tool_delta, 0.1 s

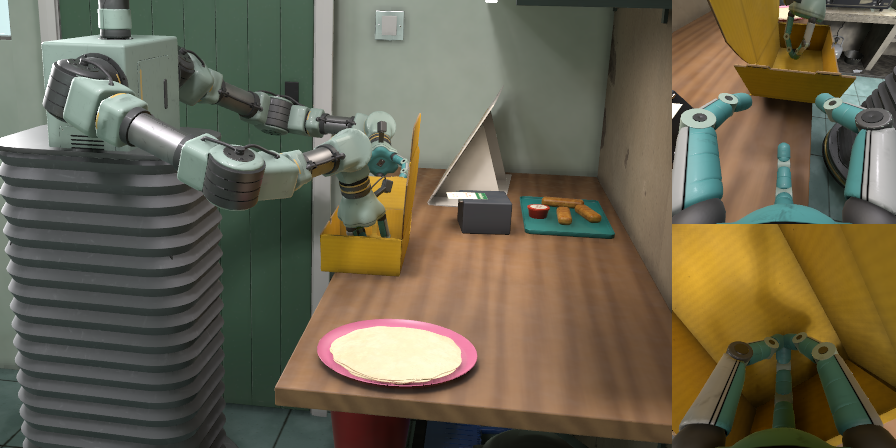R 80 541 1652, 22 95 23, 34 15 -93, 0, tips 0 -6 146, 5 2 146, -5 2 146. L 115 466 1944, 1 40 -91, -87 -46 -21, 81, tips 0 48 147, 42 -25 147, -42 -24 146. Base. Camera 558, 0 28 96, 100 -2 0

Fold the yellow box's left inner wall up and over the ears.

R493500512500498500544t500528479i465480466m533482468 L503508534497498501501t500500500i500500500m500500500 B500500500
